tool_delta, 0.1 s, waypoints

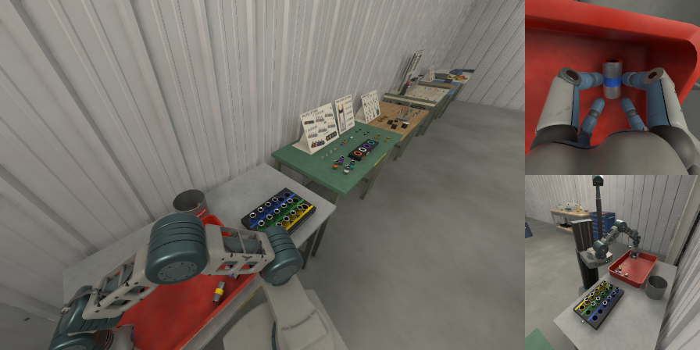R -401 730 52, -9 99 -11, -99 -10 -8, 49, tips 0 -34 158, 34 0 158, 0 35 158, -35 0 157. Base. Camera 1561, 0 63 78, 100 0 0

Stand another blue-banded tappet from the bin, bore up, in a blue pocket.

R500500503501500499486t500508500i491500500m500492500r508500500 B500500500
